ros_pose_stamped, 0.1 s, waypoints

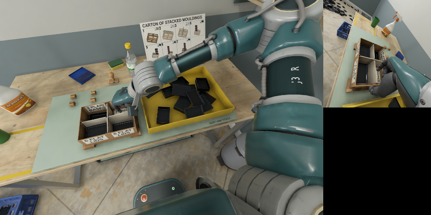R 428 45 138, 1 0 -100, 45 89 1, 34, tips 15 14 125, 15 80 125, 6 44 74, -10 40 66, -21 39 60. Base. Camera 122 -21 577, 55 -15 -83, -26 -97 0
pose: {position: {x: 0.4280, y: 0.0446, z: 0.1379}, orientation: {x: 0.232, y: 0.973, z: 0.003, w: 0.005}}
gripper: {position: 0.0336}
thumb: {thumb_x: 0.0152, thumb_y: 0.0135, thumb_z: 0.1246}
index: {index_x: 0.0148, index_y: 0.0804, index_z: 0.1253}
middle: {middle_x: 0.0062, middle_y: 0.0438, middle_z: 0.0740}
ring: {ring_x: -0.0096, ring_y: 0.0401, ring_z: 0.0661}
little: {little_x: -0.0213, little_y: 0.0389, little_z: 0.0597}
base: {forward: 0.0000, left: 0.0000, turn_left: 0.000}

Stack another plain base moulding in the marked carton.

pose: {position: {x: 0.4339, y: -0.0370, z: 0.1390}, orientation: {x: 0.444, y: 0.896, z: -0.001, w: 0.005}}
gripper: {position: 0.0333}
thumb: {thumb_x: 0.0154, thumb_y: 0.0133, thumb_z: 0.1244}
index: {index_x: 0.0152, index_y: 0.0807, index_z: 0.1251}
middle: {middle_x: 0.0062, middle_y: 0.0439, middle_z: 0.0739}
ring: {ring_x: -0.0097, ring_y: 0.0402, ring_z: 0.0658}
little: {little_x: -0.0209, little_y: 0.0390, little_z: 0.0594}
base: {forward: 0.0001, left: 0.0001, turn_left: 0.000}
